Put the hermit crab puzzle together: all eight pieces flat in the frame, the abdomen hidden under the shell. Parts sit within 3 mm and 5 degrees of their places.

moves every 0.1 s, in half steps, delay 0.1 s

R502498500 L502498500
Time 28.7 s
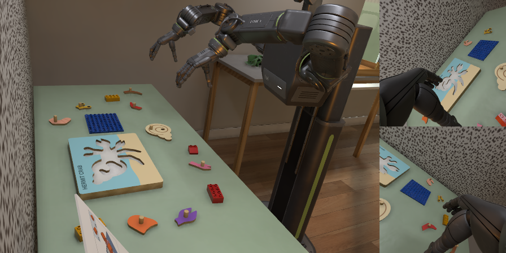C526 R488584575500600500402500481080t513490603i518589604m503590605r489590602l476588586e549540646 L517578484500600500598500519081t513510603i518411604m503410605r489410602l476412586e585521427

hold
Li501500500r500509501l500502501
Lm501500500r500536496l502520506
Li502500500m502500500r502554473l505545497
Lr502544457l506551473
Lr502520462l504532460
Ll501510469
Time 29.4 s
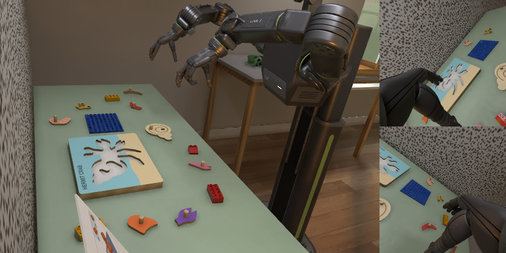C526 R488584576500600500402500481080t513490603i518589604m503590605r489590602l476588586e549540646 L517578484500600500598500519081t513510603i520411604m505410605r491464578l481458582e585521427

Ll500500488
Li500501500r500499496l500500496
R505500515500496500500 L501512486500506500500t500494501i500509501m500506500
R510500537500492500500 L500528464500514500500t500489501i500514501m500512500
R517504570500484500500 L498554436500526500500t500489501i500514501m500512500
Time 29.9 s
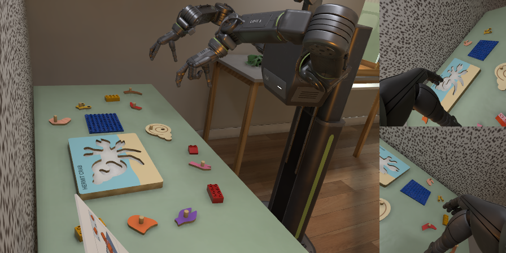C526 R488584576500600500402500480080t513490603i518589604m503590605r489590602l476588586e549540647 L517578483500600500598500519081t513509604i520414605m505412605r491466556l482468551e585521427

R526508599500476500500 L495578411500538500500t500488500i500512500m500512500
R538514618500470500500 L495598395500546500500t500488500i500511500m500512500
R551522630500466500500 L494614383500550502500t500488500i500509500m500512500e570608443
R570528626500464500500 L494622377500552502500t500495500i500505500m500505500e565608454
R591534616502460500500 L495628375500552502500t500496500m500505500
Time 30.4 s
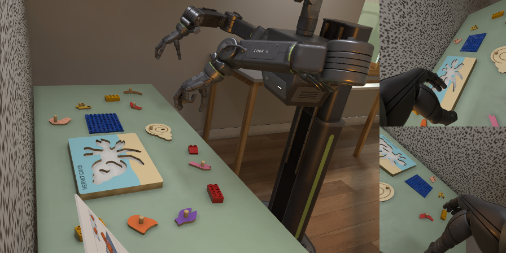C526 R494586595500600500407500464080t513490603i518589604m503590605r489590602l476588586e566550659 L516594466501600500600499493045t513490605i520434606m505432605r491466556l482468550e596537416

R611538594502460500500 L494626379500550502500t500497500i500501500
R627544571502460500500e645586517 L493622387500546502500t500501500m500501500
R634544550500464498500 L494606403498540502500t500493499i500504499m500503499r500500499l501500499
R632544531500466498500 L494586421498532504500t500498500i500500499m500501500r500500499
R617540518500472498500e618538486 L497560447498522504500t500494499i500502499m500503499
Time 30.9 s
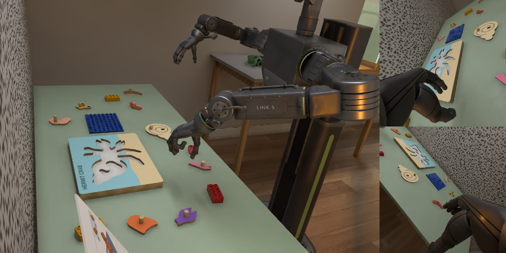C526 R515594614499600500420499440080t513490603i518589604m503590605r489590602l476588586e596567666 L514619443501600501591499460037t513486604i520438605m505436605r491466556l482468550e602552411

R595534512500478498500e596518484 L499532472t500501500i500498500m500499500r500500501
R568524507500484498500e569498489 Ll500500501
Re535496493 L500502498
hold
hold
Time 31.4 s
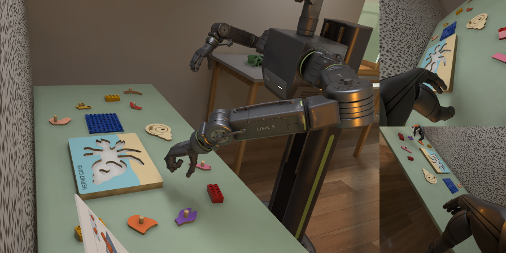C526 R533600617499600500430499429080t513490603i518589604m503590605r489590602l476588586e615572663 L513627436500600500587500451035t513484604i520437605m505437605r492466556l482468550e601556411

hold
hold
R504498500
Lr500500499
L502498500
L504496500
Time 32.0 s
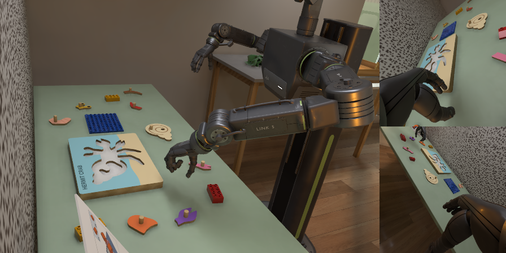C526 R534600617500600500430500428080t513490603i518589604m503590605r489590602l476588586e615572663 L513627436500600500587500451035t513484604i520437605m505437605r492466556l482468550e600555411

hold
R502500500
hold
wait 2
B504500502
B513500508
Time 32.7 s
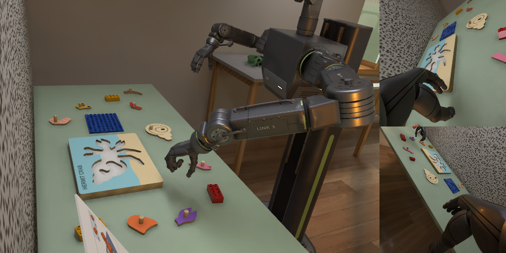C526 R534601617500600500430500428080t513490603i518589604m503590605r489590602l476588586e615572663 L514627436500600500587500451035t513484604i520437605m505437605r492466555l482468550e601555411

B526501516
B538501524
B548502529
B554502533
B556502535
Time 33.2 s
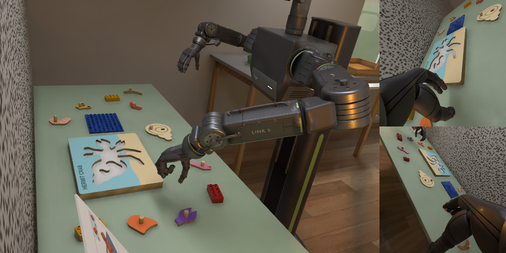C526 R514601607500600500435500424080t513490603i518589604m503590605r489590602l476588586e592572659 L506626425500600500590500457035t513484604i520437605m505437605r492466555l482468550e594555406

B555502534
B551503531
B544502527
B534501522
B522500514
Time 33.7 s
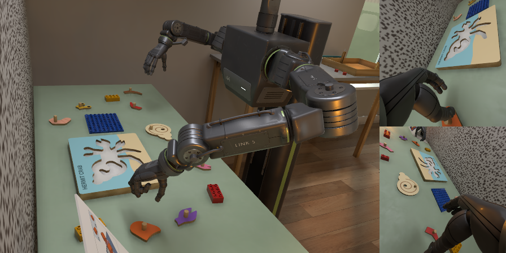C526 R479601585500600500445500417080t513490603i518589604m503590605r489590602l476588586e552572646 L493627404500600500595500468035t513484604i520437605m505437605r492466555l482468550e584555396

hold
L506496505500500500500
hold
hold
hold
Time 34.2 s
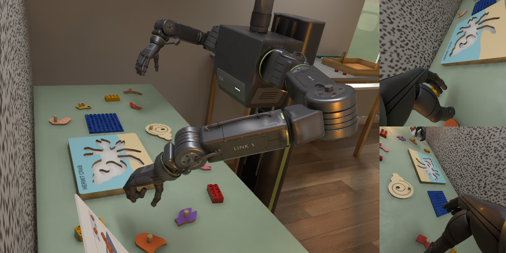C526 R474600581500600500447500415080t513490603i518589604m503590605r489590602l476588586e544572643 L492626400500600500595500470035t513484604i520437605m505437605r492466555l482468550e582555394

hold
hold
hold
L510498485
L515500467500502500500
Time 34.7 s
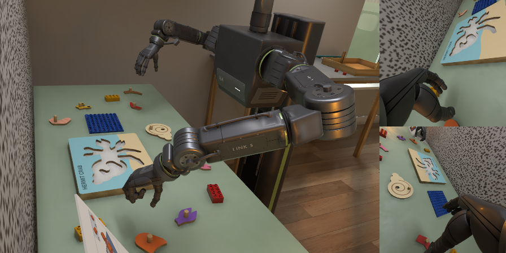C526 R473601581500600500447500415080t513490603i518589604m503590605r489590602l476588586e543572643 L492627400500600500595500470035t513484604i520437605m505437605r492466555l482468550e582555394

L528504443500504500500
L536508427500506500500
L536510427
L528510443500504500500
L518508466
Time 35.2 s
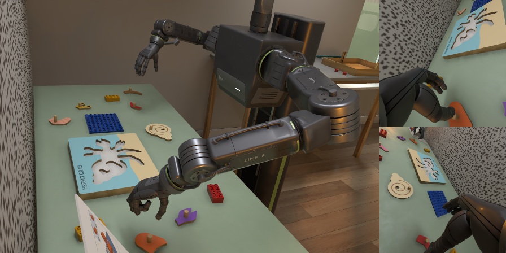C526 R473601581500600500447500415080t513490603i518589604m503590605r489590602l476588586e543572643 L496628389500600500595500468035t513484604i520437605m505437605r492466555l482468550e585558394

L510504483
hold
hold
hold
hold
L500520500t500496500i500504500m500504500
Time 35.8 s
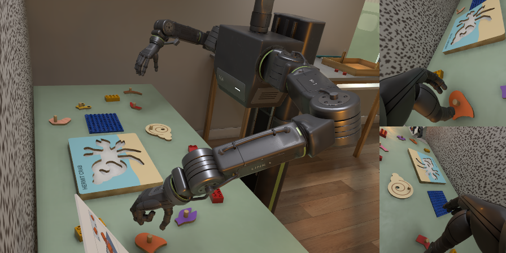C526 R473601581500600500447500415080t513490603i518589604m503590605r489590602l476588586e543572643 L499629385500600500594500467035t513484604i520437605m505437605r492466555l482468550e586559394

L500540500
L500554500t500496500m500504500
L502552502t500496500i500504500m500504500
L502540502m500504500
L502528502t500497500i500503500m500504500
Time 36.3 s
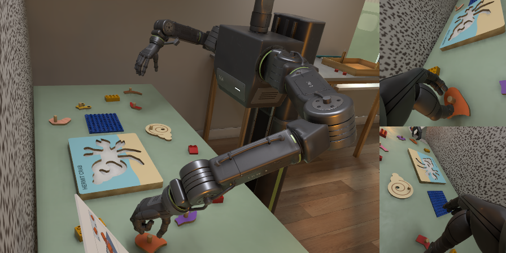C526 R473601581500600500447500415080t513490603i518589604m503590605r489590602l476588586e543572643 L498636385500600501594500467026t513480604i520441605m505441605r492466555l482468550e583561394

L502516500t500497500i500503500m500504500
Lt500496500i500503500m500504500
Li500503500m500504500
Lt500496500i500503500m500504500
Lt500496500i500503500m500504500
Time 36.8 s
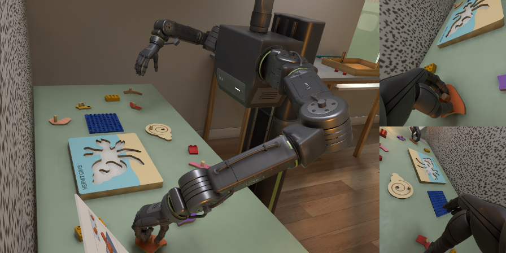C526 R473601581500600500447500415080t513490603i518589604m503590605r489590602l476588586e543572643 L498640385500600500594500467016t513475604i520446605m505448605r492466555l482468550e582563394

Li500504500m500504500
L502492502t499496500e502490500
L502486502502500502500i500504500
L502472500t500499500i500499500m500500499l500500499
L500458504502502502500t501499499r500500499
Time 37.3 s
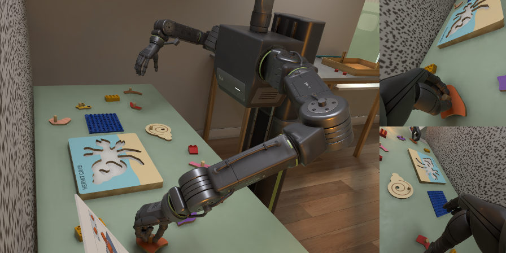C526 R473601581500600500447500415080t513490603i518589604m503590605r489590602l476588586e543572643 L499640385500600501594500467008t512471605i520451605m505452605r492466555l482468550e582562394

L490440523502506502500r500500498l500499498
L477430552502510500500t500497499i500502500m500502500
L459432586502518500500i500502500
Re498500500 L446444613500524500500m500503500e462474500
L434460634500528500500e437472504
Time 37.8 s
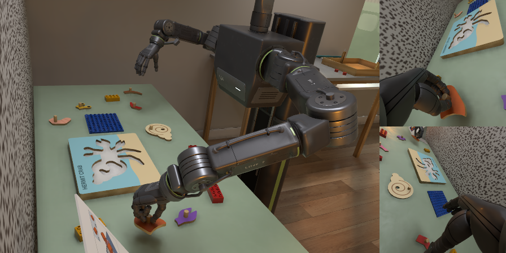C526 R474601581500600500447500415080t513490603i518589604m503590605r489590602l476588586e543572643 L495629392499600502593502462008t513471604i520450605m505452605r492466553l482467548e584559394

L429474646500532500500
L426486653502532500500
L426492655502534500500
L428496658502534500500e387492529
L428500658502534502500e380496538
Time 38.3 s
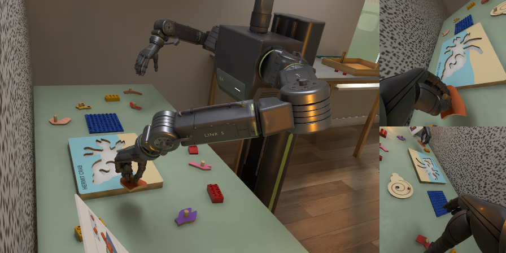C526 R473601581500600500447500415080t513490603i518589604m503590605r489590602l476588586e543572643 L480623421500600502582501443007t513471604i520450605m505453605r492466553l482467548e567555396

L426504657502532502500e379498548
L426508655502532502500e378510558
L431510648502532500500e383514567
L436512638502530500500
L446512615500524502500
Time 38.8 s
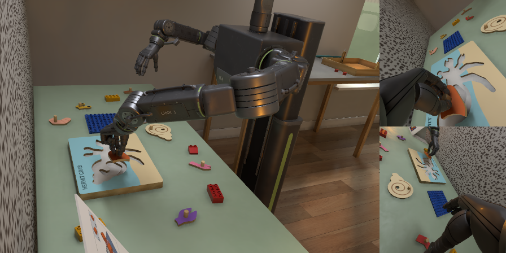C526 R473601581500600500447500415080t513490603i518589604m503590605r489590602l476588586e544572643 L465624452501600503567501426007t513471604i520450605m505453605r492466553l482467548e543555406

L459512590500518502500
L474508554
L489506527502506502500
hold
hold
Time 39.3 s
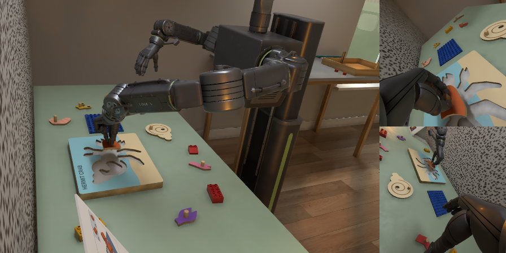C526 R473601581500600500447500415080t513490603i518589604m503590605r489590602l476588586e544572643 L457627470501600502557502418007t513471604i520450605m505453605r492466553l482467548e530558416

L502498498
hold
hold
hold
L502498496
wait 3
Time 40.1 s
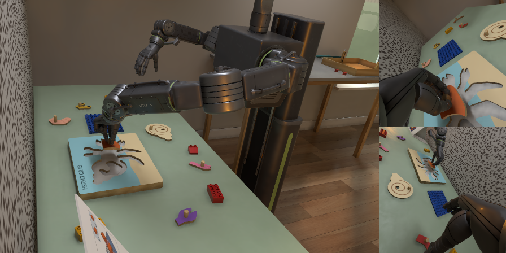C526 R473601581500600500447500415080t513490603i518589604m503590605r489590602l476588586e544572643 L457627470500600503556502417007t513471604i520450605m505453605r492466553l482467548e530559416

L498508500502500500500
L496516502504498500500
L494518503
L496516504
L498520502502500502500
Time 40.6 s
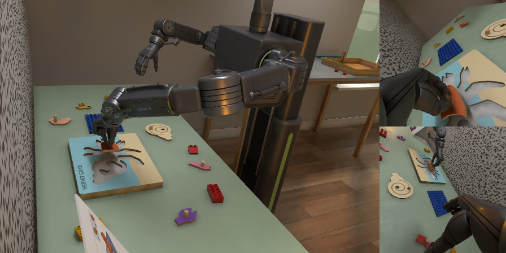C526 R473601581500600500447500415080t513490603i518589604m503590605r489590602l476588586e544572643 L456629470500600505557504418007t513471604i520450605m505453605r492466553l482467548e529561416

L500526500
L502526500
L502522500
L502520498e495508506
L502516498
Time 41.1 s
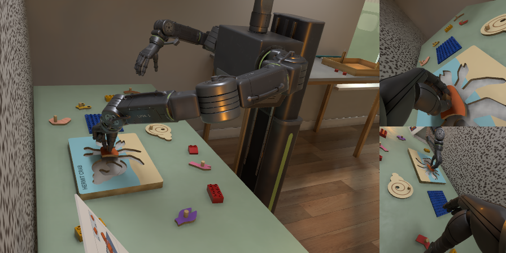C526 R473601581500600500447500415080t513490603i518589604m503590605r489590602l476588586e544572643 L455634470500600505557505418007t513471604i520450605m505453605r492466553l482467548e529565417

L502514498
L502512500
hold
hold
hold
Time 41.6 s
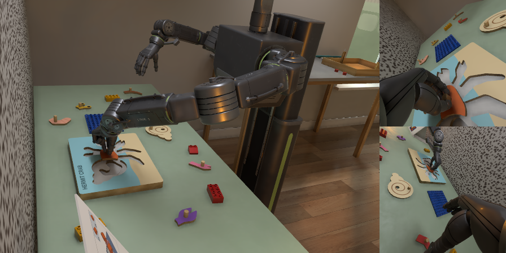C526 R473601581500600500447500415080t513490603i518589604m503590605r489590602l476588586e544572643 L455637470500600505557505418007t513471604i520450605m505453605r492466553l482467548e528566418

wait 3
Rr500499500
Ri501500500m501500500r500483501l501493503
Ri502500500r501456489l503469505
Rm502500500r502447464l506449488
Rr502465456l505455464
Rr501488466l505478461
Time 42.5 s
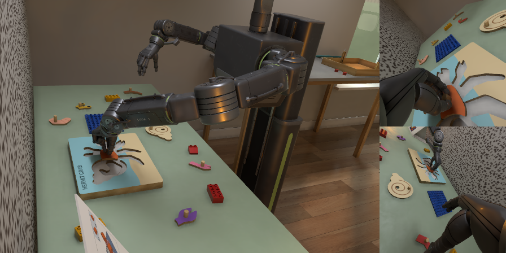C526 R473601581500600500447500415080t513490603i520589604m505590605r491538580l479543584e544572643 L455637470499600505557505418007t513471604i520450605m505453605r492466553l482467548e528566418

hold
Rr500500496
R500500502t500502501i500495501m500497500r500500498l500500497 Lt501498500
R490506521500508500500t500508501i500489501m500492500r500500499l500500499 L502498498t500499500m500501500
R477514546500516500500t500511501i500486501m500488500 Lt500501500i500499500m500499500
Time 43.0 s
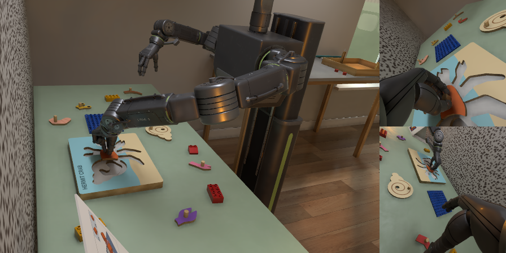C526 R473601582500600500446500416080t513491604i520586605m505588605r491534556l482533550e544572643 L455637470499600505557505418007t513471604i520450605m505453605r492466553l482467548e528566418

R462528577500524500500t500512501i500488500m500488500e520508498 L502496498t500501500i500498500m500498500
R450542599500532500500t500512500i500489500m500488500e520508498 L502494500t500502500i500497500m500497500
R442554617500538500500t500512500i500489500m500488500e516508498 L502484500t500503500i500497500m500497500
R437564624502540500500t500511500i500496500m500489500e504506498 L506468497t500506500i500495500m500492500r500500501
R435570630502542502500t500504500i500495500m500495500e494510497 L526424485500496500500t500511500i500490500m500488500l500500501
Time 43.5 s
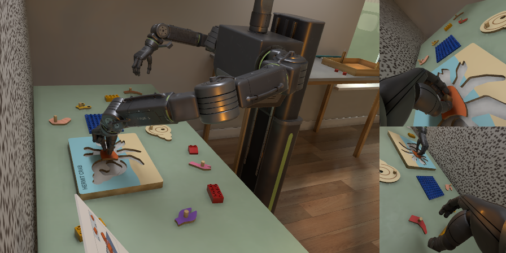C526 R464608599500600499431499428045t513509605i520566606m505569605r492534555l482533550e547573643 L455635470499600505557505418014t513474605i520447605m505449605r492466553l482467548e528565418

R435574628502542502500t500503500m500496500e484510498 L550382467500490500500i500491500m500489500r500500502
R439574623502540502500t500499500i500499500m500499500e476506500 L582356448500484500500
R444572613504536502500t500507499i500496499m500495499r500500499l500500499e466502501 L609352433498480498500
R454562594504530500500t500502500i500499500m500499500r500501500e466502501 L631366421498476498500
R464552573504524500500t500505499i500497499m500497499r500501500e470504499 L644386412498474498500
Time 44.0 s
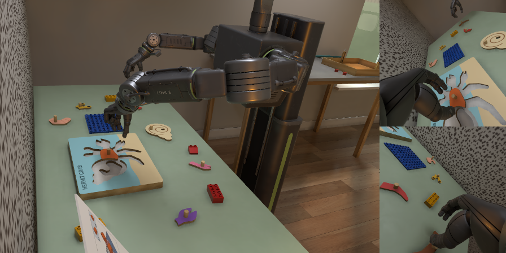C526 R450624624500600499414500449034t513515604i520562605m505562605r492534555l482533550e544575643 L468611461498600504564504423034t513484605i520437605m505437605r492466555l482467549e541549408

R479532544502516502500t500499500i500501500m500501500r500500501 L650416409500474498500
Rl501500501 L650442409500474498500
L650468409498474496500
L650484409498474496500
L650496407498472496500
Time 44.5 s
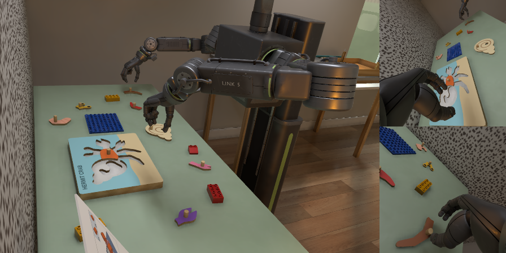C526 R447629631500600499410499457034t513516604i520562605m505563605r492534556l482533550e540576643 L498597443498600503578503437035t513484605i520437605m505437605r492466555l482467549e578543396

R500498500i500501500 L650502407498472496500
L650508409498472496500e681620557
L648510408496474496500e663624577
L641514414498474496500e644600589
L633516419498476496500e623562593
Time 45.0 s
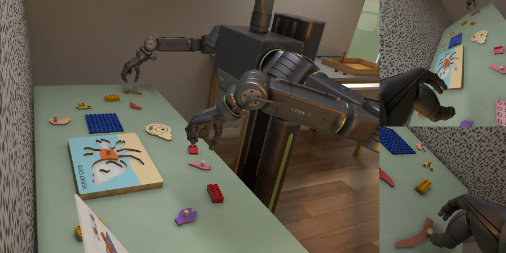C526 R447629631499600500410499457035t513515604i520563605m505563605r492534556l482533550e540576643 L527597424498600501588502453035t513484605i520437605m505437605r492466555l482467549e617564402

L614516431498480496500e602522583
L590514445496484496500e574492564
L558510464e548486541
hold
hold
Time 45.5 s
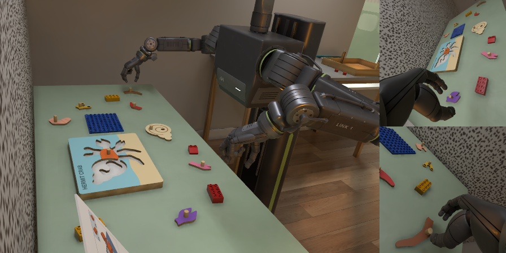C526 R447629631499600500410499457035t513515604i520563605m505563605r492534556l482533550e540576643 L546600412499600500593501464035t513484605i520437605m505437605r492466555l482467549e637571418

hold
hold
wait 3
L498500500
hold
hold
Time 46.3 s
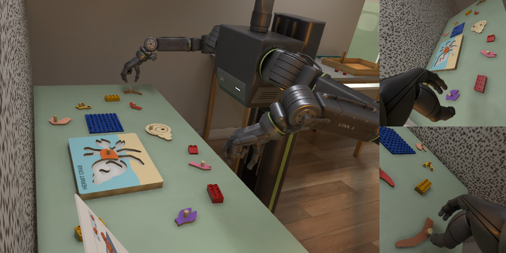C526 R447629631499600500410499457035t513515604i520563605m505563605r492534556l482533550e540575643 L547600411500600500593500464035t513484605i520437605m505437605r492466555l482467549e638570419

hold
hold
R502522500t500505500i500496500m500496500
R504542502
R504554504i500496500m500496500
R504552504t500504500i500496500m500496500
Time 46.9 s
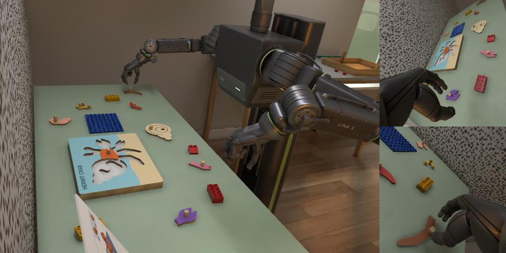C526 R447633632499600500410499457027t513519604i520560605m505559605r492534556l482533550e540576643 L547600411500600500593500464035t513484605i520437605m505437605r492466555l482467549e638570418

R502540502t500504500i500496500m500496500
R502528500i500496500m500496500
R502516500t500504500i500496500m500496500
Rt500504500i500496500m500496500
Rt500504500i500496500m500496500
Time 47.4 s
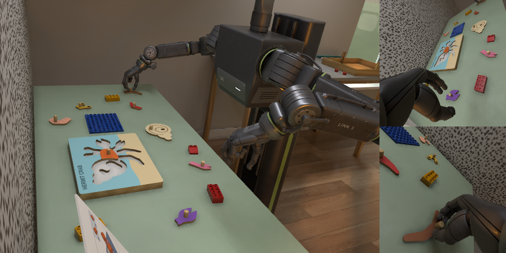C526 R447640632499600500410499457016t513524604i520554605m505553605r492534556l482533550e539577642 L547600411500600500593500464035t513484605i520437605m505437605r492466555l482467549e638570418

Rt500504500i500496500m500496500
R500494500498500500500t500504500i500496500m500496500
R500486500496500498500t499504500i500496500
R500472500494500497500t500501500i500500499m500500499r500500499l500500499
R500458496492502497500t500501499i500501500m500500499r500500498
